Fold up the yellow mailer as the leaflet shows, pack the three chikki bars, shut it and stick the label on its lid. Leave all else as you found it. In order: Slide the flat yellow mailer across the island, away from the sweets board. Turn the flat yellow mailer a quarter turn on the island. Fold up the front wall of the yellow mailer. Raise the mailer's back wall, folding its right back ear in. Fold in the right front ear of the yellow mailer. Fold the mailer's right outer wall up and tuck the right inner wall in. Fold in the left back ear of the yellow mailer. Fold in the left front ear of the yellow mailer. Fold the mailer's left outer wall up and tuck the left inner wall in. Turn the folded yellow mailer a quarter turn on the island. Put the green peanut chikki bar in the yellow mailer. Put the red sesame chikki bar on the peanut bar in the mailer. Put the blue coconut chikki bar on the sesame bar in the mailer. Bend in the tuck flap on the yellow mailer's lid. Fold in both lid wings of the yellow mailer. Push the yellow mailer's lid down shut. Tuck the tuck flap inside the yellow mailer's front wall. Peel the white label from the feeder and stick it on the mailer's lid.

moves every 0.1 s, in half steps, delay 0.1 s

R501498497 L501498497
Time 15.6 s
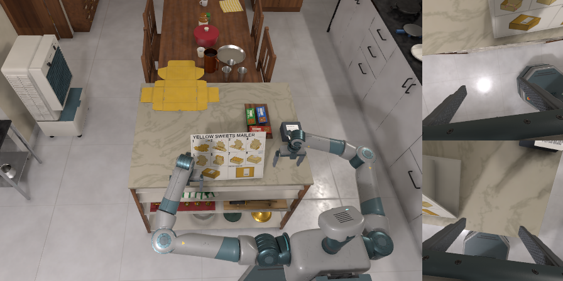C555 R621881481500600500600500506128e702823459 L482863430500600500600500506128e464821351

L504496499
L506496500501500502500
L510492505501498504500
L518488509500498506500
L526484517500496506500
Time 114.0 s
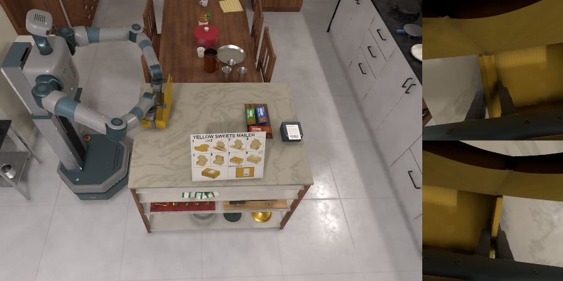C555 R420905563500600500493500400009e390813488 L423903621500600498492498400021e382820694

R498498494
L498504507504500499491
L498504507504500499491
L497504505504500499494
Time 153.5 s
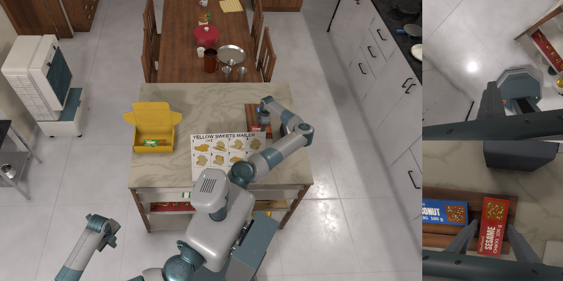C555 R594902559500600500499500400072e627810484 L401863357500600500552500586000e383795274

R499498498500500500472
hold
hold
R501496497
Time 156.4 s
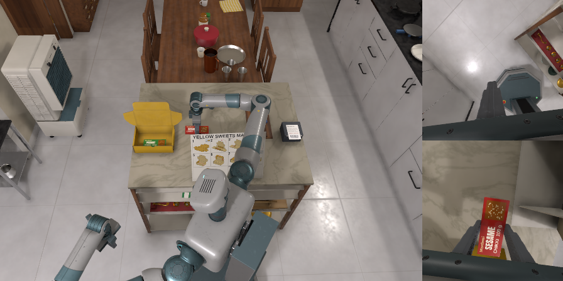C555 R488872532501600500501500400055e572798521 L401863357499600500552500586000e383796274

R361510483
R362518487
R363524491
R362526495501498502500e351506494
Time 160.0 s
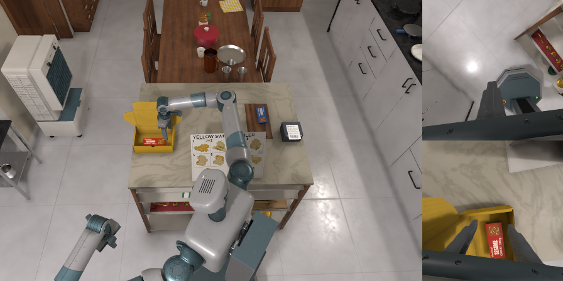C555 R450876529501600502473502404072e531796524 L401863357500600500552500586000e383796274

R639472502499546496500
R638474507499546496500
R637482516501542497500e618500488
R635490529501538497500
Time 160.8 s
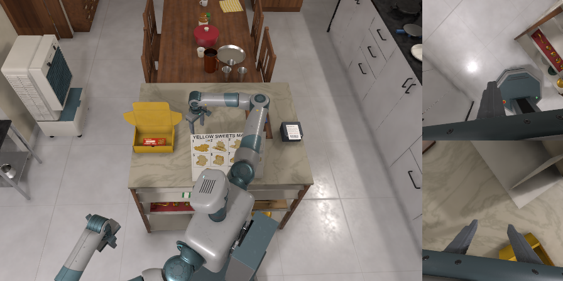C555 R494872537503600502433503426072e573797521 L401863357500600500552500586000e383796274

R622516562501526497500
R622514560501526497500
R622514560501526497500
R622514562501526497500
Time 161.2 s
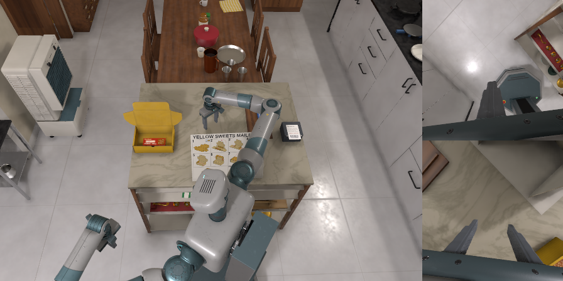C555 R514875548504600501423504437072e588800515 L401863357500600500552500586000e383796274

R622516562503526497500
R622516562504524499500
R622516560504524499500
R622514560502526499500
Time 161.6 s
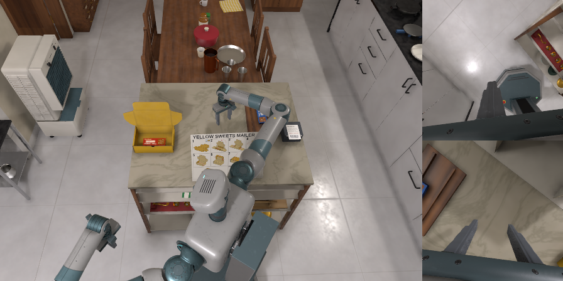C555 R534878558505600501414505448072e599802509 L401863358500600500552500586000e383796274

R622514560501526497500
R624514560501526497500e527508479
R622514560503526497500e520508485
R622514562504526499500e519508486
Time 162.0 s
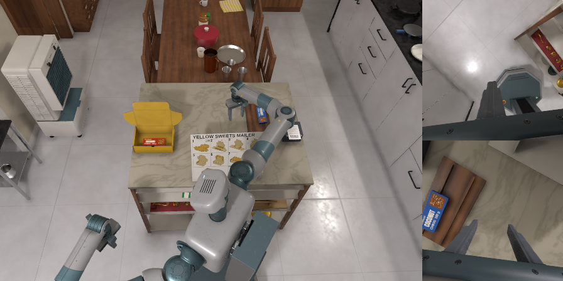C555 R554881569506600501408506462072e606803505 L401863357500600500552500586000e383796274

R622516560504526499500e510504493
R624516560502526499500e500506500
R622514560503524497500
R622514560503524497500
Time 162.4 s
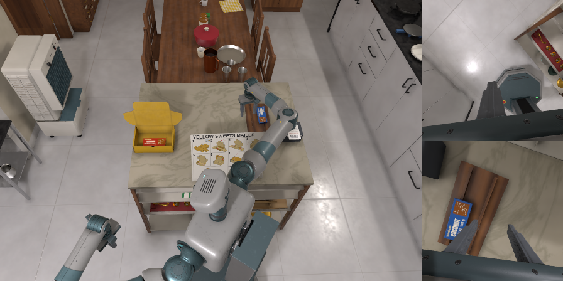C555 R575884579506600500403506476072e608804503 L401863357499600500552500586000e383795274

R622514560503526497500
R615514558503524497500
R582508541503518497500
R545502524
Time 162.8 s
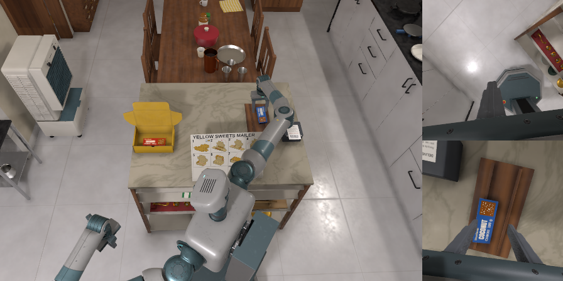C555 R592887588507600500401507489072e604803506 L401863357499600500552500586000e383795274

hold
R504496501502500499500
hold
hold
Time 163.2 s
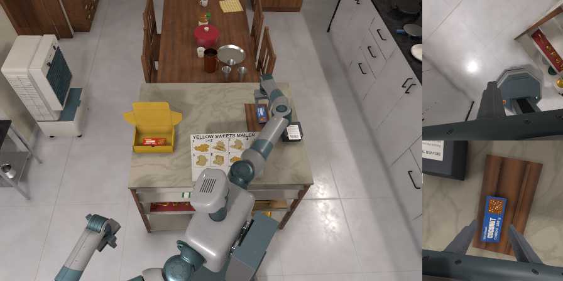C555 R598887591508600500401508493072e602803508 L401863357500600500552500586000e383795274

hold
R501534497
R504568499500502500500
R506584500
R506574500
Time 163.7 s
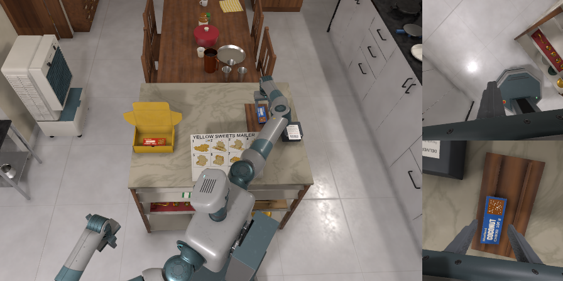C555 R598892591508600500401508493072e600803509 L401863357499600500552500586000e383795274

R504546499
R503520497
hold
hold
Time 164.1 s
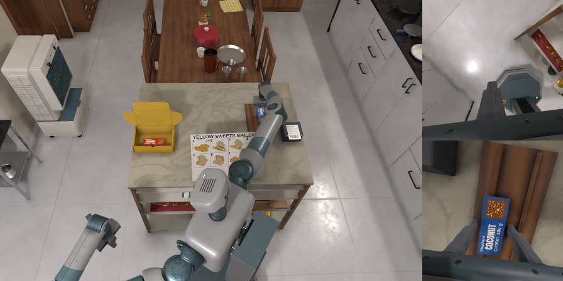C555 R599902592508600500401508493072e595804512 L401863358500600500552500586000e383795274

hold
R501498497500500500472
hold
R501496497
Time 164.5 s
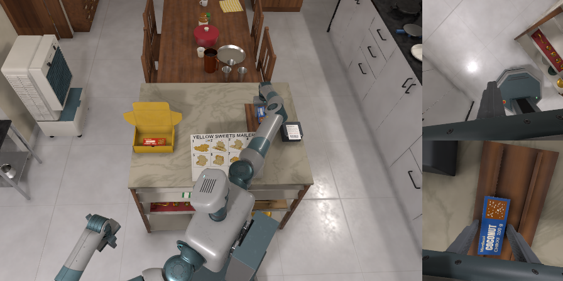C555 R599902592508600500401508494057e595804512 L401863357500600500552500586000e383795274

hold
R497472497
R492428494
R474398485500496500500
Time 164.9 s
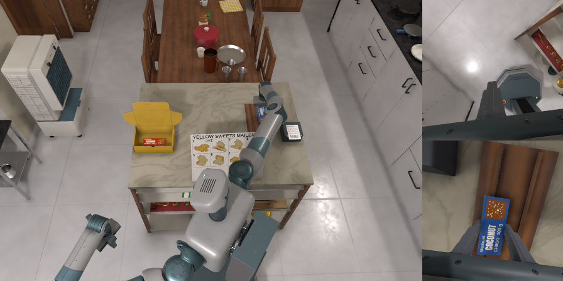C555 R599902592508600500401508493056e595804512 L401863358500600500552500586000e383795274

R449390472500490500500
R419408456500484500500
R395434445500478500500e538502473
R379458435498474501500e524506482
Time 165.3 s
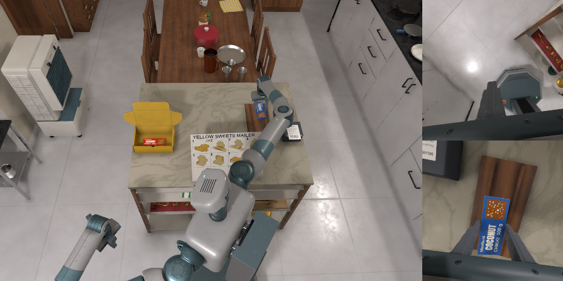C555 R592886588508600501401508489056e605803506 L401863357499600500552500586000e383795274

R373472431497472503500
R370478428497472503500
R372482427497474503500
R372482425497472503500
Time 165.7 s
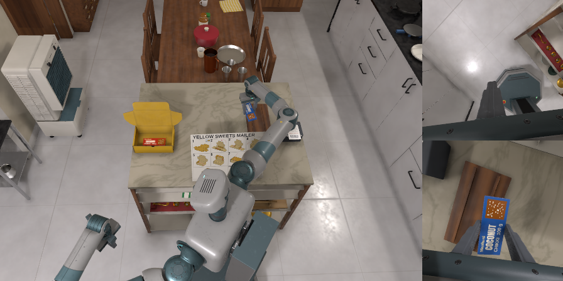C555 R571880578508600502404508474056e608803503 L401863358500600500552500586000e383796274

R372484425497472503500
R372484425496472501500
R370484428496472501500
R370484428496472501500
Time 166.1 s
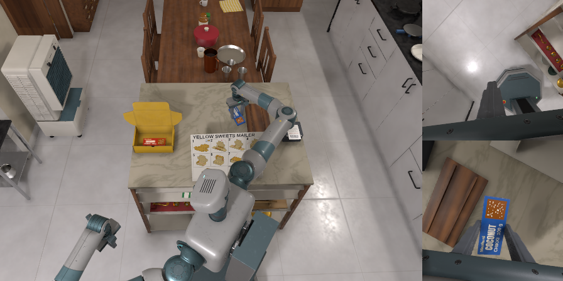C555 R550878567506600502409507460056e606802505 L401863357500600500552500586000e383796274

R372484427499472503500
R372482427499474503500
R375482428499474503500
R373482429496474501500
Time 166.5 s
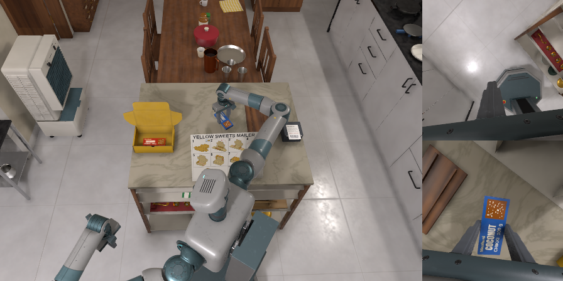C555 R529876556506600503416506446056e598801510 L401863358500600500552500586000e383796274

R375484428496472501500e416488539
R373484429498472501500
R373482429499472503500
R373484431499472503500e398480534 Le502500499
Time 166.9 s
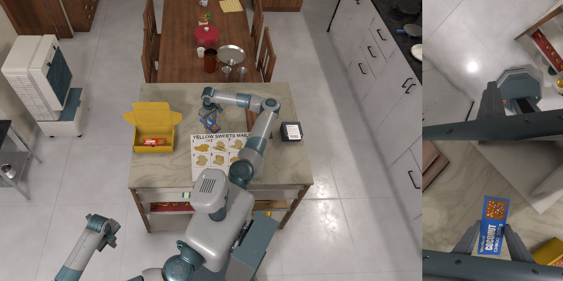C555 R510874546505600502424505435056e585799517 L401863358499600500552500586000e383795274

R372486433499470503500e388478531
R369490443499468503500
R365496452499464503500
R363506463499460503500
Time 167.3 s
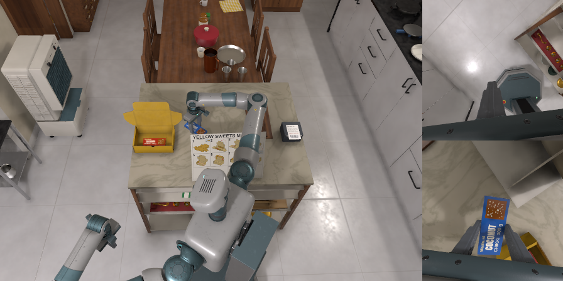C555 R486872534504600502438504421056e568796522 L401863357499600500552500586000e383795274

R359514473499458503500
R361522483499454503500
R360524489497452503500e356504497
R360528494499452504500e358508490
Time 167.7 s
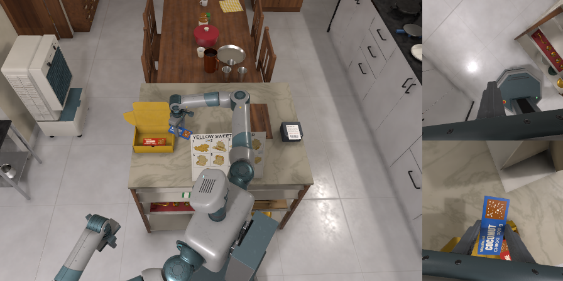C555 R463874530503600501459503409056e545796525 L401863357499600500552500586000e383795274

R360528496499452504500e362510482
R360528496499452504500
R360528496499450504500
R384524497499458504500
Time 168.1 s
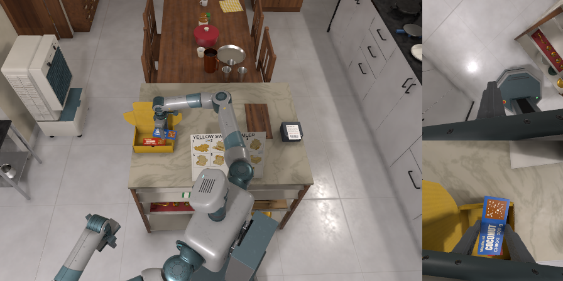C555 R442878529502600500482501402056e522797523 L401863357499600500552500586000e383795274

R428514497
hold
hold
hold
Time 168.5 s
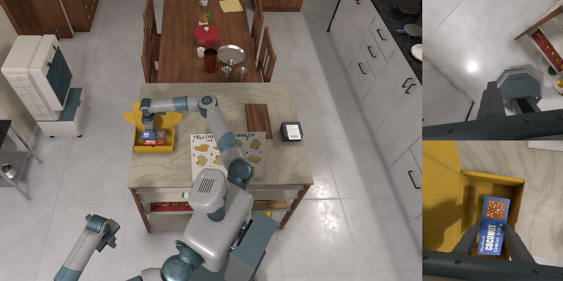C555 R424882529500600500503500400056e508800519 L400863357500600500552500586000e383795274

hold
R500528500
R497556499
R499570498
